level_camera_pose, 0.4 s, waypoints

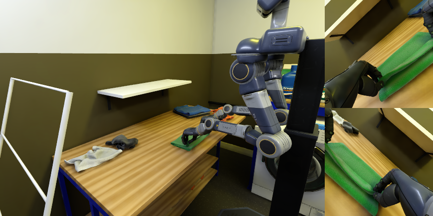R 287 512 1173, -25 96 13, -85 -28 44, 0, tips 16 34 124, 22 48 125, 5 48 126, -12 47 122, -27 49 109. L 151 509 975, -19 96 20, 69 28 -67, 0, tips 19 -44 122, 23 -60 126, 4 -55 124, -12 -52 122, -27 -53 109. Base. Camera 1354, -1 28 96, 100 3 0
R572628543475596513415472544000t500500500i500500500m500500500r500500500l500500500 L538627494481596520569528433000t500500500i500500500m500500500r500500500l500500500 B500500500

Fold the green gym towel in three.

R572628543474596513415471544037t499485501i499526500m499523499r500520499l499524500 L538627494479596521568529433039t496526502i499486499m500481501r500479500l500479500
